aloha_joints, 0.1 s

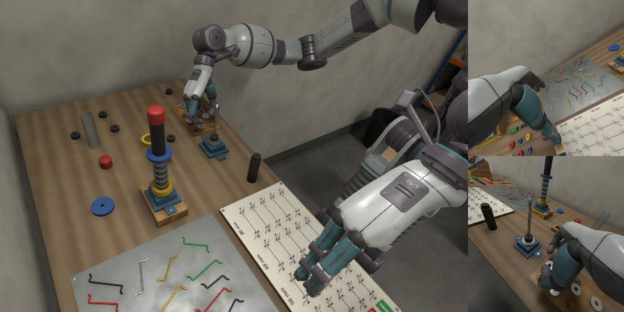R joints -3 40 24 111 76 -77 -18, 466 -451 41, -11 33 -94, 93 36 2, 19, tips 24 31 133, 25 86 136, 9 54 93. L joints 65 47 -49 132 41 -99 62, 584 143 255, 0 0 -100, -100 0 0, 119, tips 21 13 152, 30 -130 154, 6 -130 154. Torso joints 539. Base. Camera 874 216 644, -46 -56 -69, -83 55 11
[1.136, 0.818, -0.857, 2.301, 0.723, -1.736, 1.085, 1.00, 0.021, 0.013, 0.152, 0.030, -0.130, 0.154, 0.006, -0.130, 0.154, -0.045, 0.692, 0.427, 1.939, 1.327, -1.342, -0.315, 0.16, 0.024, 0.031, 0.133, 0.025, 0.086, 0.136, 0.009, 0.054, 0.093, 0.539, 0.000, 0.000, 0.000]

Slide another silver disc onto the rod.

[1.137, 0.818, -0.858, 2.299, 0.722, -1.737, 1.084, 1.00, 0.021, 0.013, 0.152, 0.030, -0.130, 0.154, 0.006, -0.130, 0.154, -0.097, 0.711, 0.508, 1.884, 1.406, -1.365, -0.430, 0.16, 0.024, 0.030, 0.133, 0.025, 0.086, 0.135, 0.009, 0.054, 0.092, 0.539, 0.000, 0.000, 0.000]
